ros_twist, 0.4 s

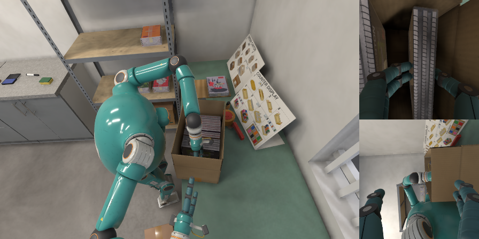R 153 -441 341, 59 81 0, 0 0 -100, 126, tips 0 -75 146, 12 74 146, -12 74 147. L 257 -264 155, -6 -38 -92, -50 -79 36, 37, tips 0 33 146, 12 -21 146, -12 -21 146. Base. Camera 89 -650 1015, 15 61 -78, 94 -34 -9

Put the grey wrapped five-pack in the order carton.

right_twist: {linear: {x: 0.000, y: 0.000, z: 0.000}, angular: {x: 0.00, y: 0.00, z: 0.00}}
right_gripper: {position: 0.126}
right_thumb: {thumb_x: 0.000, thumb_y: 0.000, thumb_z: 0.000}
right_index: {index_x: 0.000, index_y: 0.000, index_z: 0.000}
right_middle: {middle_x: 0.000, middle_y: 0.000, middle_z: 0.000}
left_twist: {linear: {x: -0.008, y: -0.010, z: 0.036}, angular: {x: -0.08, y: 0.06, z: -0.02}}
left_gripper: {position: 0.051}
left_thumb: {thumb_x: 0.000, thumb_y: 0.006, thumb_z: 0.000}
left_index: {index_x: 0.000, index_y: -0.022, index_z: 0.000}
left_middle: {middle_x: 0.000, middle_y: -0.021, middle_z: 0.001}
cmd_vel: {linear: {x: 0.000, y: 0.000}, angular: {z: 0.000}}
